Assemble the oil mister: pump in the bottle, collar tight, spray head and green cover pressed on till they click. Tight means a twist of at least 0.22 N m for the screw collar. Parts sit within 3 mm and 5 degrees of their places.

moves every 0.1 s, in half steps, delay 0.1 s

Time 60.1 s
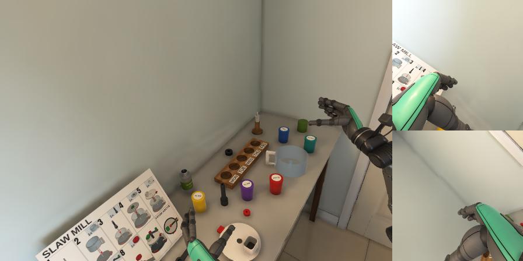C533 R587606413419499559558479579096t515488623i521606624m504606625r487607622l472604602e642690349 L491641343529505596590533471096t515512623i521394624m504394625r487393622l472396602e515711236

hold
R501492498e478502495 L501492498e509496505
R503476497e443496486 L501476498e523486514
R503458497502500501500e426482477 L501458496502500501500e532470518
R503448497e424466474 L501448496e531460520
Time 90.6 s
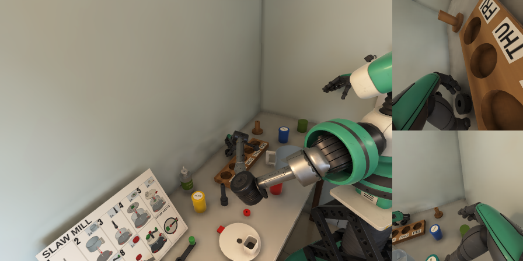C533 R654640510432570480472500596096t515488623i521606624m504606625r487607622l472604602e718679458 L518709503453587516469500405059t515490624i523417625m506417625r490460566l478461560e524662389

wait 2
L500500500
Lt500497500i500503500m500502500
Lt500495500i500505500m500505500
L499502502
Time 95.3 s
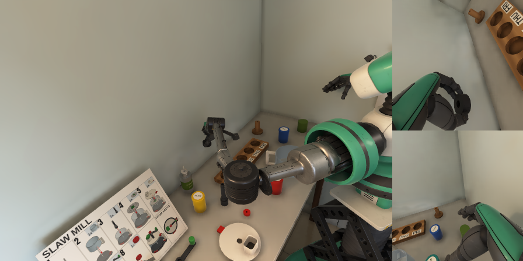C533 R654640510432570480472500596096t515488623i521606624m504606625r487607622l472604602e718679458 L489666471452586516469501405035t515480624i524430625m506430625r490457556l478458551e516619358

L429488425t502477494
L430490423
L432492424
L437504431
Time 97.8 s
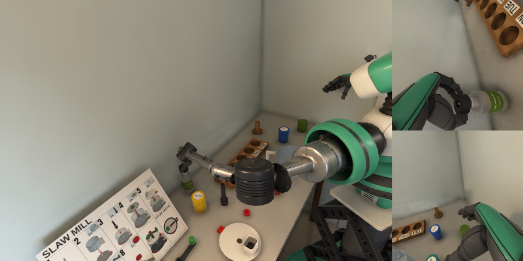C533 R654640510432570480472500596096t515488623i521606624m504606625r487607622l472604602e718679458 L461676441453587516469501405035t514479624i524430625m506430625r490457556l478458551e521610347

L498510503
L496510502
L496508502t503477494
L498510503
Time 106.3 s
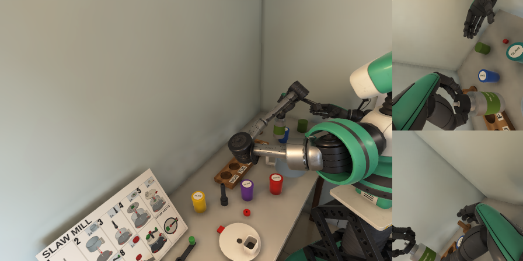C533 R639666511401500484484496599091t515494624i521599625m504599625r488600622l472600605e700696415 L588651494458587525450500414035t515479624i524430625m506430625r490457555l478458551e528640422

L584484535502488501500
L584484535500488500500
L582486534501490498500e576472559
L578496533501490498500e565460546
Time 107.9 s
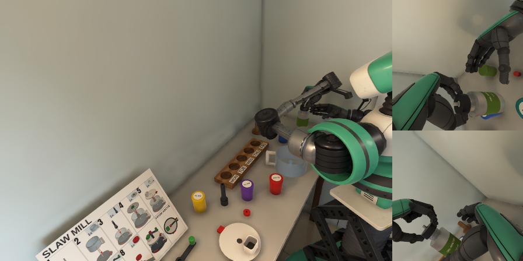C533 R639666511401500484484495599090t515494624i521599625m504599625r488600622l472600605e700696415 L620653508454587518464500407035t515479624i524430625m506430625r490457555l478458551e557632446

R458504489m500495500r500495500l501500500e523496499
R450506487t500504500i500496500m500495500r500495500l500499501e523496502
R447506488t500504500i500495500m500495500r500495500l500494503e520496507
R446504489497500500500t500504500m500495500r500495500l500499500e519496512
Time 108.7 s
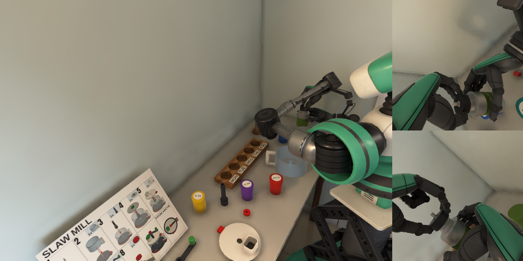C533 R618668507401500483483496599067t515505625i521587625m504586625r488587622l472594607e708694419 L620653508454587518464500407035t515479624i524430625m506430625r490457555l478458551e557632446

R470498493t500504500i500495500m500495500r500495500
R475498494t500504500i500495500m500495500r500495500l500494500
R484498495t500504500i500495500m500495500r500495500l500496500
Rt500504500i500495500m500495500r500495500l500496500
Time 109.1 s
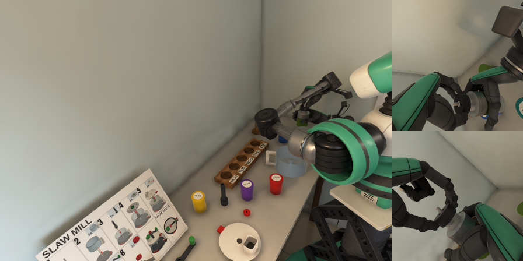C533 R612668506401500484484496599057t515509625i521581625m504580625r488581622l472582609e706695420 L620653508454587518464500407035t515479624i524430625m506430625r490457555l478458551e557632446

Rt500504500i500495500m500495500r500495500l500495500
R500500500t500504500i500495500m500495500r500495500l500495500
Rt500505500i500495500m500495500r500495500l500495500
Rt500505500i500495500m500495500r500495500l500495500
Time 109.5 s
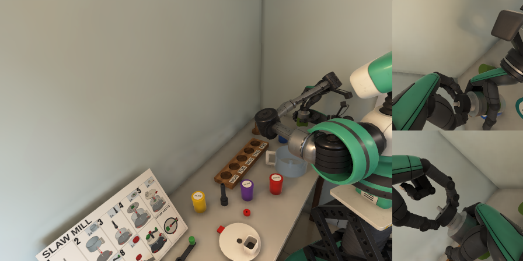C533 R612668506401500484484496599046t515514625i521575626m504574625r488575622l472576609e705695420 L620653508454587518464500407035t515479624i524430625m506430625r490457555l478458551e557632446

Rt500505500i500495500m500495500r500495500l500495500
Rt500505500i500495500m500495500r500495500l500501500
Rt500505500i501500500m500495500r500495500
Rt500505500i500501500m500495500r500495500
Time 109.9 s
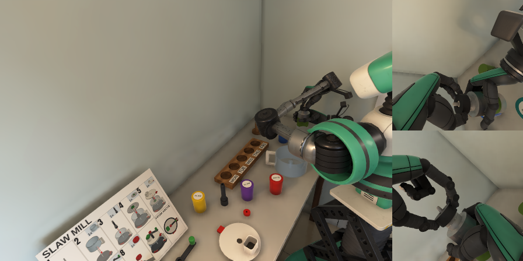C533 R612668506401500484484496599035t515520625i521570626m504568625r488569622l472573609e705695420 L620653508454587517464500407035t515479624i524430625m506430625r490457555l478458551e557632446

Rt500505500m500495500r500495500
Rt500501500m500495500r500495500 Lt504468490i497517495
Rm500495500r500495500
Rm500495500r500495500
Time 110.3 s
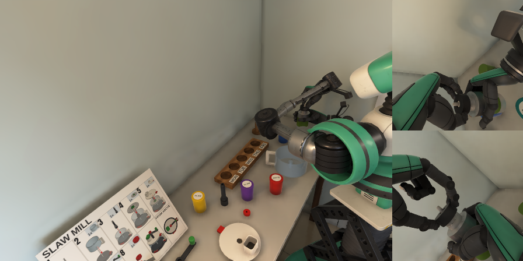C533 R612668506401500484484496599030t515523625i521572626m504562625r488563622l472575609e705695420 L620653508454587518464500407035t515479624i523430625m506430625r490457555l478458551e557632446

Rm500495500r500500499
Rm500495500r500501500
Rm500495500
Rt500510498i500495499m500498499r500499500
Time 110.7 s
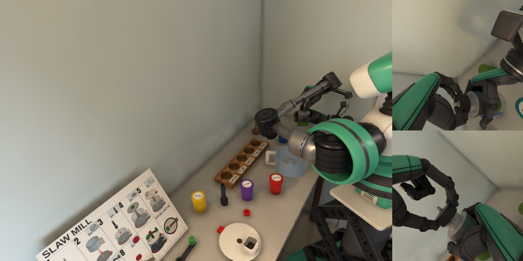C533 R612668506401500484484496599028t515522625i521572626m504557626r488562622l472575609e705695420 L620653508454587517464500407035t515480624i523430625m505430625r490457555l478458551e557632446

Rt502525493i500487497m500495497r500497499l501499500
Rt504537486i500481495m500491495r500495498l501498500
Rt504535485i499481494m500489494r500495498
Rt503531488i499483495r501495498l500497500
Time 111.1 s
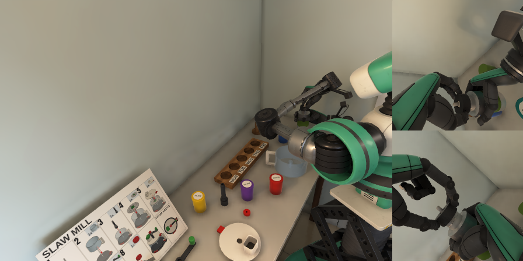C533 R612668506401500484484496599015t516532622i521567624m504555624r488560621l473575609e705695420 L620653508454587518464500407035t516479624i523430625m505430625r490457555l478458551e557632446

Rt502527490l500497500
Ri500486497l500497500 Lt500483496i499509498m501508497
Rt502528489l500496500 Lt501500500i500501500m500501500
Lt500501500i500499500m500499500
Lt500501500i500498500m500499500
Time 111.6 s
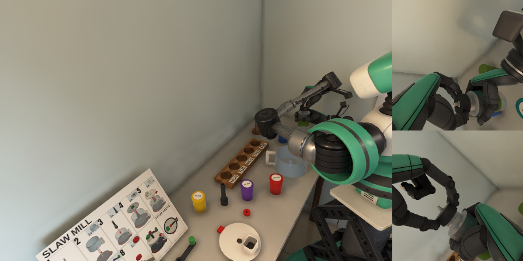C533 R612668506401500484484496599014t516531622i521566623m503554623r488559620l472573609e705695420 L620653508454587518464500407037t516481625i523429626m506429625r490457555l478458551e557632446

Lt500501500i500498500m500498500
Lt500502500i499498500m500498500
Lt500507500i500492500m500491500r500502504l500501503
Lt499508500i500490500m500488500r500501504
Lt499506500i501493500m501492500r500502507l501502506
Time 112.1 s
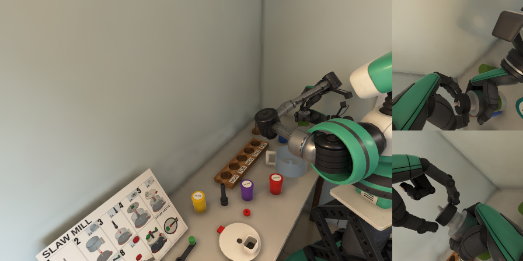C533 R612668506401500484484496599014t516531622i521566623m503554623r488559620l472572609e705695420 L620653508454587518464500407048t516485625i523423626m506423625r490458557l478459552e557632446

L500500500t499502500r500501504l500501504
Lm501501500l500500503
Lm500501500r500500502l500500502
Lr500500502
Lr500500502
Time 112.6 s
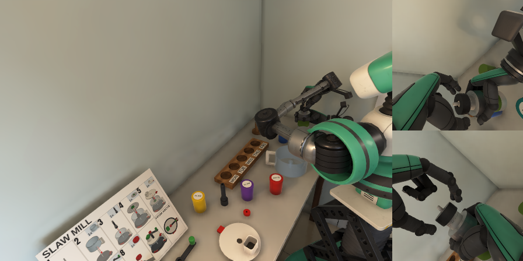C533 R612668506401500484484496599014t516531622i521566623m503554623r488559620l472572609e705695420 L620653508454587518464500407057t515489625i523418626m506417625r490459563l478460557e557632446

Lr500500502l501500501
Lr500500502
L498498499498500493500
Rt501528489m501493497r500498500l500497500 L496498499493500480500l500501501
L494498501489500472500
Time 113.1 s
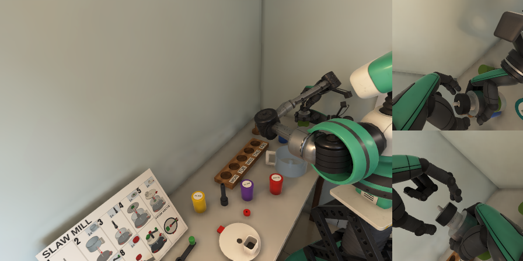C533 R612668506401500484484496599014t516531622i521566623m503554623r488559620l472572609e705695420 L620653508458589517464500407057t515489625i523418626m506417625r490460566l479460559e556632446

L493498502488500469500
Rr500496499 L493498502489500467500
L494498501489500467500
L494498501488500469500
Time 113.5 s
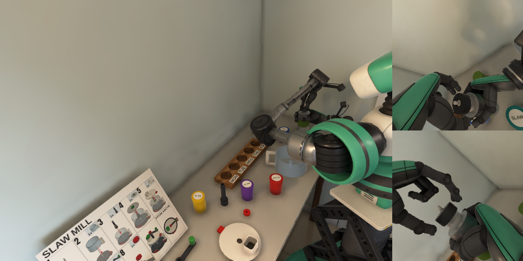C533 R612668506401500484484496599014t516531622i521566623m503554623r488558620l472572609e705695420 L619653508483598507464501407057t515489625i523418626m506417625r490460566l479461560e551639442

L494500501487500468500
L492500507491500476500
L492500514497500488500
L493500522
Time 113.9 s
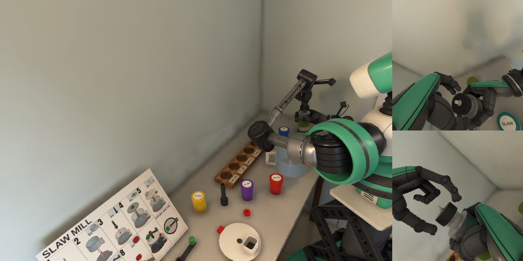C533 R612668506401500484484496599014t516531622i521566623m503554623r488558620l472572609e705695420 L619653509499600501464500407057t515489625i523418626m506417625r490460566l479461560e549642440

Rt500528490m501493498l501496500 L495500531
L495498534
L497498535500500500500
L504500535t500494500
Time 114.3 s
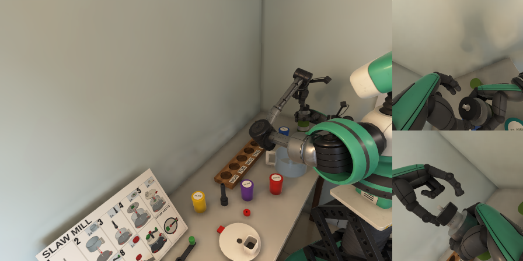C533 R612668506401500484484496599014t516531622i520566623m504554624r488558620l472571609e705695420 L618653515500600500464500407062t515494624i523418626m506417625r490460566l479461560e551642441

L516500532t501492500
L529498521t503491500
L537498510t506491500
L540500497t507493500
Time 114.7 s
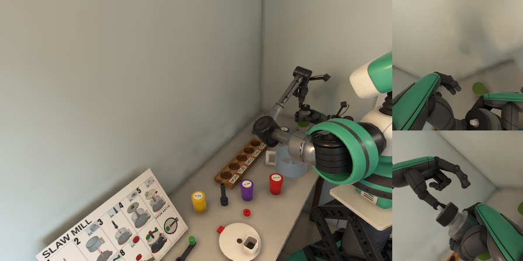C533 R612668506401499484484496599014t515531622i520564623m504554624r488558620l472571609e705695420 L621653521500600500464500407057t509490624i523418626m506417625r490460566l479461560e556640444

Ri500489498r500496499 L536500482t511496500
L527500470t511502501
L513502462t508506501
L499502462t504509501
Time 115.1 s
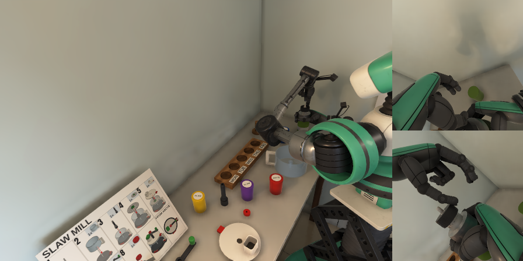C533 R612668505401500484484495599014t514530622i521565624m504553624r487558621l472572609e705695420 L627653517500600501464500407046t518479624i523418626m506417625r490460566l479461560e559640445

L483504465t501511501e472506484
L473502475t497512501
L465502487t495510500
Rt502529490i500487497m501494497r501496499l500497500 L463502500t493508500
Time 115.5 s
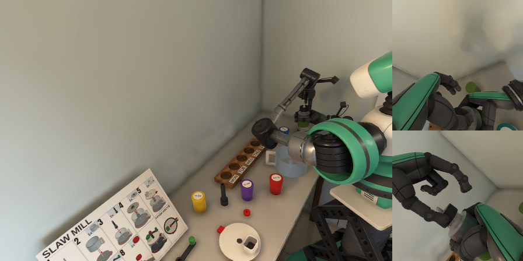C533 R611668505401500484484496599015t514530622i521565624m504553624r487557620l472571609e705695420 L624653511500600501464501407056t524488625i523418626m506417625r490460566l479461560e554641443

L465502514t491504500
L475500527t490499500
L488500533t491495500
L502500534t494491500
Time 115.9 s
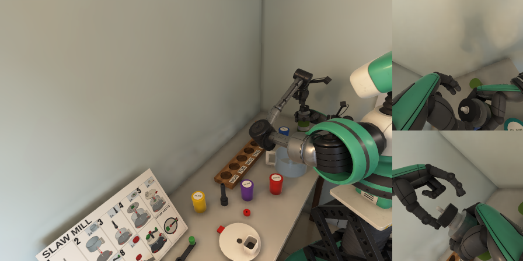C533 R612668506401500484484496599014t515530622i521565624m505553623r488557620l472571609e705695421 L618654515500600500465500407066t515499624i523418626m506417625r490460566l479461560e551642441

L516500532t497490500
Rm500495498l499497499 L528498523t501488500
L534498511t504489500
L538500496t508491500
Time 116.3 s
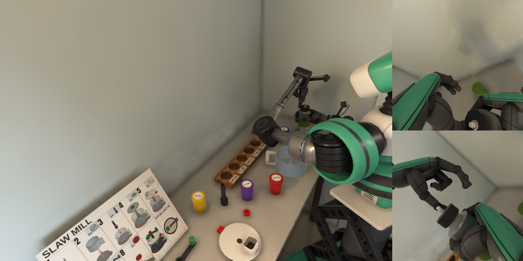C533 R612668506401499484484496599014t515530622i521565624m505553623r488557621l472571609e705695420 L621654521500600500464500407058t506490624i523418626m506417625r490460566l479461560e556640444

L536500482t510496500
L527500470t511501501
L513502462t509505501
L497504460t506508501
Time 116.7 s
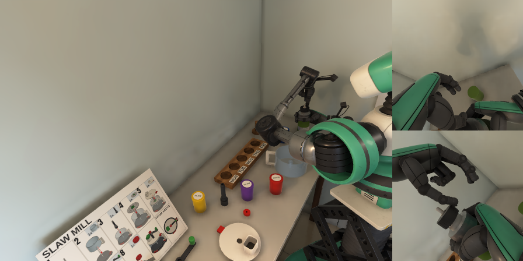C533 R612668505401500484484496599014t514530622i521565624m505553623r488557621l472570608e705695420 L627653518500600501464500407047t515479623i523418626m506417625r490460566l479461560e559640445

L482504464t503510501
L472504474t499511501
L465504487t496511501
Rt503528490m500496498r500496498l500496500 L469502495t493509501
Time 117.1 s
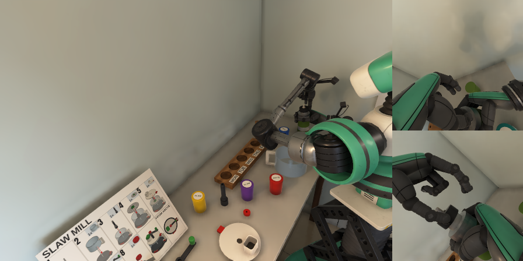C533 R611668505401500484484496599014t514530622i521565624m505553623r488557621l472570608e705695420 L624654511500600501464501407054t524486624i523418626m506417625r490460566l479461560e554642443

L481500498t491506500
L493500500t490501500
Lt492498500
Lt494496500
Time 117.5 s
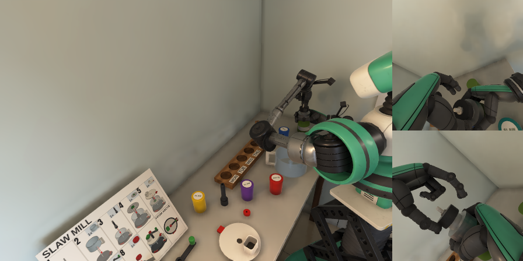C533 R612668506401500484484496599014t515530622i521565624m504553623r488556620l471569608e705695420 L621654511500600500464500407063t515495625i523418626m506417625r490460566l479461560e552643441

Lt497495500
Lt498494500
Lt499493499
Lt500493499
Lt500492499
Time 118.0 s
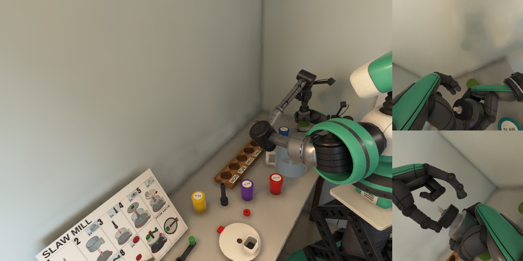C533 R612668506401500484484496599014t516531622i521566624m504553623r488556620l471569608e705695420 L620654511500600500464500407060t513493624i523418626m506417625r490460566l479461560e551643441

Rt501527491i500486496r500498499l502497500 L493500510
L482500521t500492500
L479500532t500491500
L490500537t500489500
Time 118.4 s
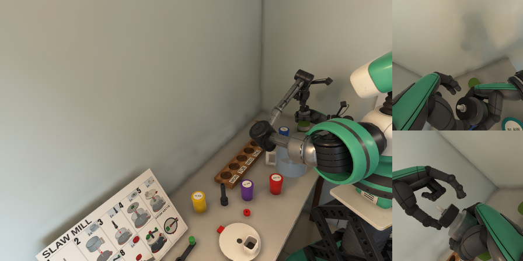C533 R612668506401500484484496599014t516531622i521565623m504553623r487556619l472569608e705695421 L618655514500600500465500407060t513493624i523418626m506417625r490460566l479461560e551643441

L507500535t502489500
L520500530t504490500e522484517
L533500519t505493500
L538498509t506496501
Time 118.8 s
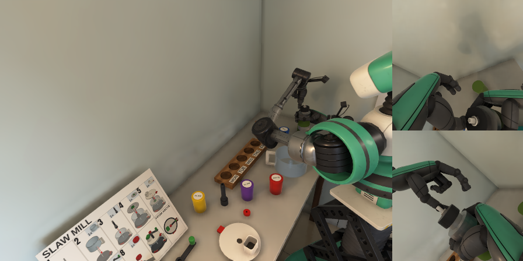C533 R612668506401499484484496599014t516530622i521564623m504553623r487556619l472569608e705695420 L619655521500600500464500407051t511484624i523418626m506417625r490460566l479461560e554641443

Ri499488498m500496499l501498500 L538500493t506501501
L533502479t506504501
L523504469t505507501
L509502464t502508500
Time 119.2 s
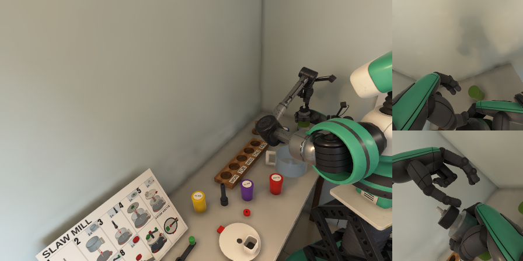C533 R612668505401500484484496599015t515530622i521565624m504553624r487556619l472570609e705695420 L627655519500600500464500407047t517479624i523418626m506417625r490460566l479461560e558640445

L495502464t501510500
L481500468t498511500
L470500480t496510500
L464500491t494509500
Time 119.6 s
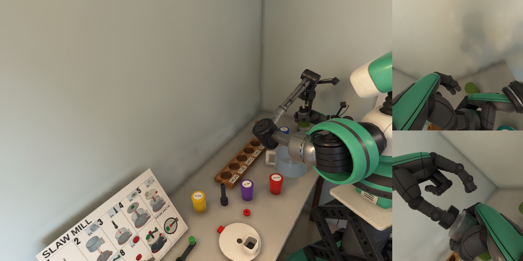C533 R611668505401500484484496599015t515530622i520566624m504553624r487556619l472570609e705695420 L625655512500600501464501407054t522486624i523418626m506417625r490460566l479461560e555642443

Ri500485496m501495498r501499500 L462500504t491506500
L466500519t490501500
L477500531t491497499
L490498537t493494499
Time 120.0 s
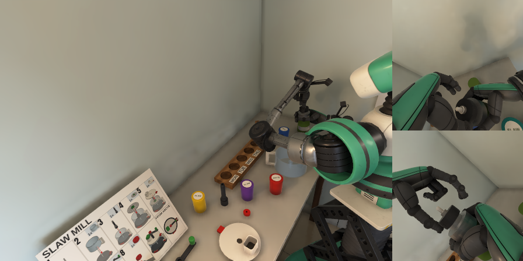C533 R612668506401500484484496599014t515530622i521565623m505553624r488557620l472569609e705695421 L618655514500600500465500406065t515498624i523418626m506417625r490460566l479461560e551643441

Ri500487497r500498499 L492498534t497491500
L489498529t500490500
L486498495t502492501
L487498453t504498501
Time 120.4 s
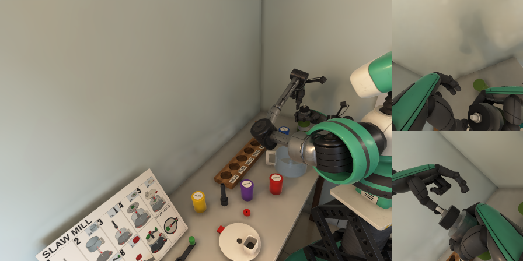C533 R612668506401500484484496599014t515530622i521565623m505553624r488556619l473570609e705695420 L616655520500600500464500407057t511489624i523418626m506417625r490460566l479461560e553642442

L503500435
L526500442t503501500e489504492
L529500464
L515500486
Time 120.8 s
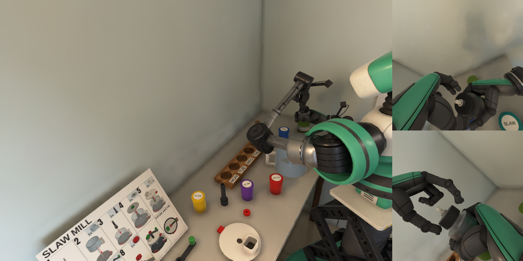C533 R612668505401500484484496599014t515530622i521565623m505553624r488556619l473570609e705695420 L618655508500600501464501407056t514488625i523418626m506417625r490460566l479461560e548644439

hold
hold
hold
hold
